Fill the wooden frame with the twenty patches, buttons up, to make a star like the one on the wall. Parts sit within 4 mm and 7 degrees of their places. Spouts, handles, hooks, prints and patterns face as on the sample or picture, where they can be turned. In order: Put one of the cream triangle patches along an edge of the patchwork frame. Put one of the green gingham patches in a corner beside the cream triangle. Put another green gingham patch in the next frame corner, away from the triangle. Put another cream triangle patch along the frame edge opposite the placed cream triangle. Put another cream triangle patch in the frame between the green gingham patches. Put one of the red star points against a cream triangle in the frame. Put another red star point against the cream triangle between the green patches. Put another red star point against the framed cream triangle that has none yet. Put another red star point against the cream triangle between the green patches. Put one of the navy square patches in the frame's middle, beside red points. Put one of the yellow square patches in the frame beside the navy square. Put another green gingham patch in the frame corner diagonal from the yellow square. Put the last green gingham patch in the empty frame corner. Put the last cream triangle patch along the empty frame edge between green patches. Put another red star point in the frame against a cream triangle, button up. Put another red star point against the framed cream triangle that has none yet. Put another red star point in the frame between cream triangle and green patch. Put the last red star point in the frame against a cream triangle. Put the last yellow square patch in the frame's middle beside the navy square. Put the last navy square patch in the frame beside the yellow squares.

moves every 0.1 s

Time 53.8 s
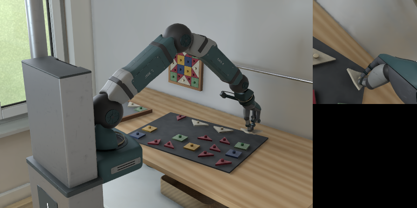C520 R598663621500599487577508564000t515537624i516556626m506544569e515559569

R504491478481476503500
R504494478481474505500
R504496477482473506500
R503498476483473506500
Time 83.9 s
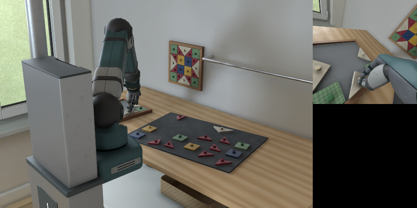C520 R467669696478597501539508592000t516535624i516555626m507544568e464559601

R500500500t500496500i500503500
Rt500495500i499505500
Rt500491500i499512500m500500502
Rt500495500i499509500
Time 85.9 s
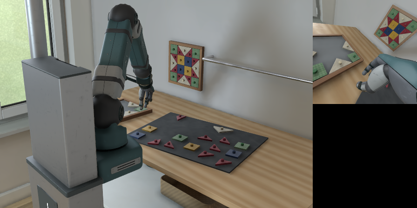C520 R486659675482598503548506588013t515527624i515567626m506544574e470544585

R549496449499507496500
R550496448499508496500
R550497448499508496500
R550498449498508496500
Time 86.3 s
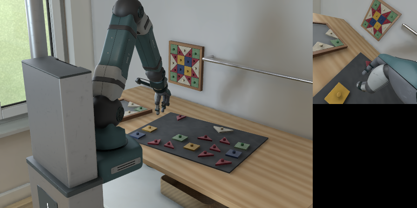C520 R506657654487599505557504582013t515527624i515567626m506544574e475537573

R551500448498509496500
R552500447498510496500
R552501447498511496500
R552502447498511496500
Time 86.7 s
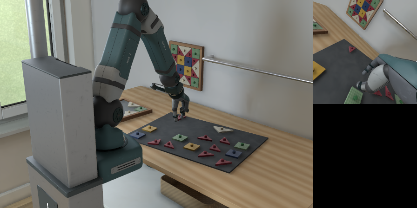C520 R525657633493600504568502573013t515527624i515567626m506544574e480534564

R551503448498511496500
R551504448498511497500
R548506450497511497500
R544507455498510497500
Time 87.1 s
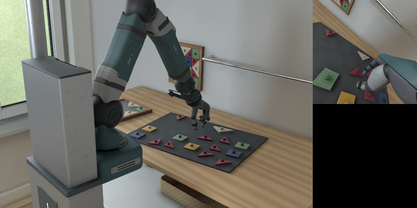C520 R545658613498600502579501562013t515527624i515567626m506544574e486534558

R535507464498508498500
R525507473498506499500
R517508482499504499500
R511507489
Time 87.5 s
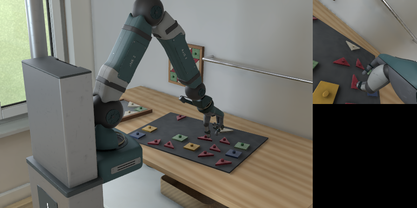C520 R555661602500600500584500554013t515527624i515567626m506544574e492536556

R506505494500501499500
hold
hold
hold
hold
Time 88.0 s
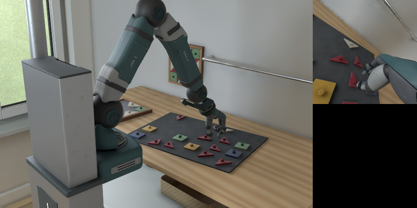C520 R557663600500600500585500553013t515527624i515567626m506544574e493537556

R501508500
R501516499
R501520499
R501517500t500504500i500495500
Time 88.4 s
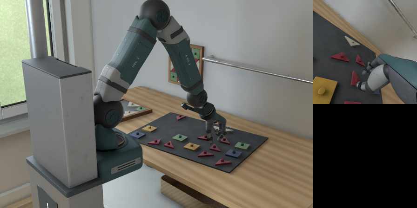C520 R557668600501600500585500553013t515527624i515567626m506544574e497539558

R500513500
R500510500t500504500i500494500
Rt500504500i500494500
Ri501494500
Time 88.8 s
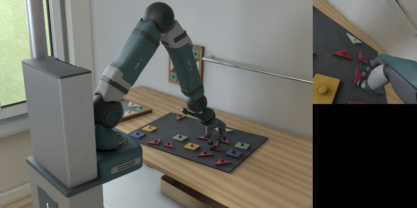C520 R557672600501600500585500553005t515532624i515560626m506544574e500542560

Rt500504500i501494500
Rt500501500i500497499
Rt501503499i501495498m500500498
Rm501500497
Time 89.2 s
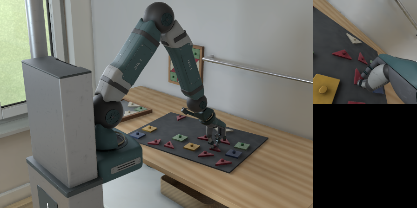C520 R557672600501600500585499553002t515533624i516556625m506544574e500541560

Rt501505499i501495499
Rt500504499i500496499m500500497
R500500500m500500497
R499493500
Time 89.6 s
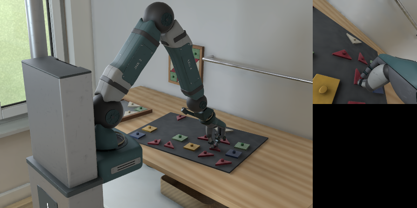C520 R557672600501600500585499553001t515534624i516555625m506544570e500541560

R497485503500499501500
R488478516499495500500
R477477530499489500500
R467480543498484499500
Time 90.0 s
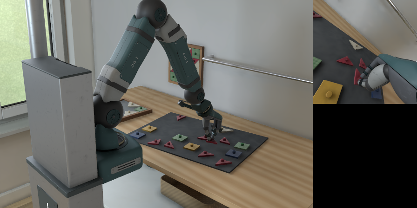C520 R552664606500600499580500559000t515535624i516554625m507544569e493537559

R460483552498481499500
R456487557498479499500
R454490558497479498500
R454493558498479498500
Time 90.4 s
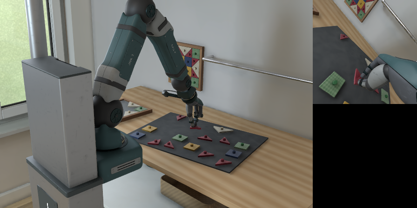C520 R536658627504600496560501580000t515535624i516554625m507544569e484536564

R453495559498479498500
R452496559498480498500
R452497559498480498500
R452498558498481498500
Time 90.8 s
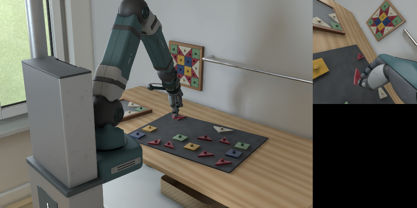C520 R519656651509599494535503594000t515535624i516554625m507544569e479538573

R452499558498481497500
R452500558499482497500
R452501558499483497500
R452501558499484497500
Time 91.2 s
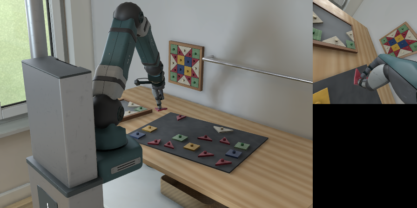C520 R501656674514599493510505599000t515535624i516554625m507544569e474545585

R452502558499484497500
R452504557499485497500
R454506556499486497500
R457507552500487498500
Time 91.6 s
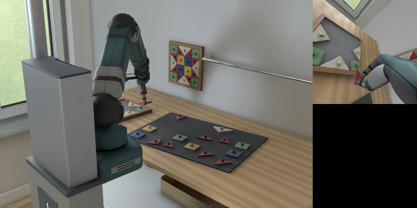C520 R482657697520598495489508599000t515535624i516554625m507544569e467556598

R461508547500489498500
R469509536501492499500
R478509526501495499500
R486509516501497500500
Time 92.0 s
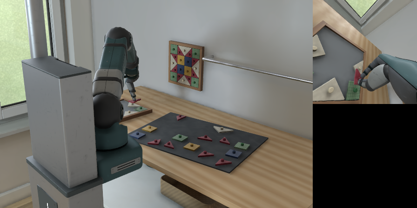C520 R470661713523597497477509597000t515535624i516554625m507544569e463569608

R492508509
R496506504500499500500
hold
R500500500501500500500
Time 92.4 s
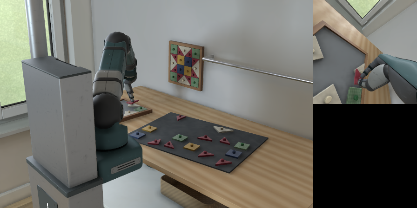C520 R468663716523597497475509596000t515535624i516554625m507544569e462573610

hold
hold
hold
R500506501
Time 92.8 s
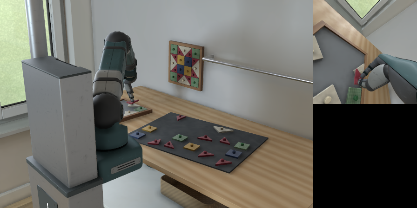C520 R468663716523597498476508597000t515535624i516554625m507544569e462572609

R501511501
R501513501
R501510500
R503506501
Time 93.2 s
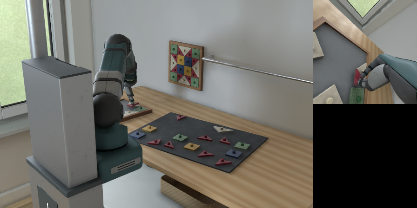C520 R468667716523597498476508597000t515535624i516554625m507544569e462575611

R505503501
R505501502
R504501501500501500500
R503503501
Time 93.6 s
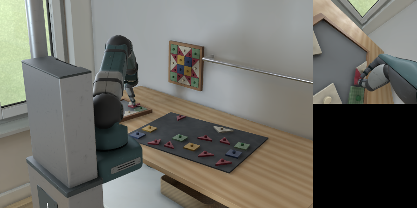C520 R470668717523597498476508597000t515535624i516554625m507544569e463576611

R502505500i500499500
Rt500501500
Rt500499500i500501500
Rt500496500i500503500
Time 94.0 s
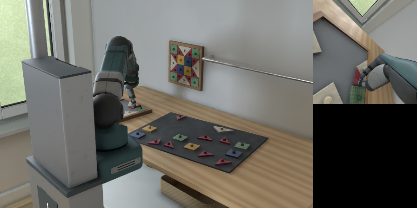C520 R470670717523597497477508597000t515534624i516555625m507544569e463577612

Rt500494500i499505500
Rt500492500i499511500m500500502
Rt500496500m500499503
Rm500499504
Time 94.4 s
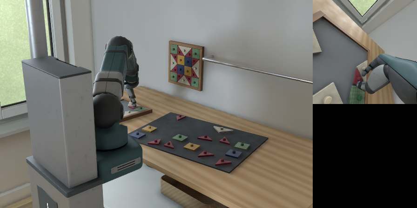C520 R470670717523597497477508597012t515527624i516564625m507544570e463577612

Rm500500502
Rm500500502
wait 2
R500493499
R502485497
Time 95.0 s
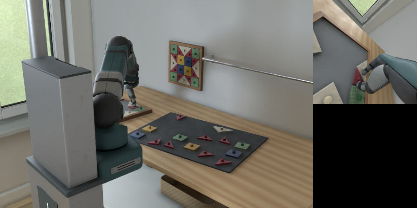C520 R470669717523597497477508597012t515527624i515566625m507543574e463576611

R511480487500503500500
R523479476500506501500
R534482463500509502500
R541486455501512503500
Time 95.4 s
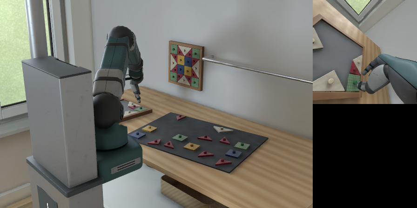C520 R478661707521598496484507598012t515527624i515566625m507543574e466565605

R545491451501514503500
R547493450501515504500
R547495451501516504500
R547496451501516504500
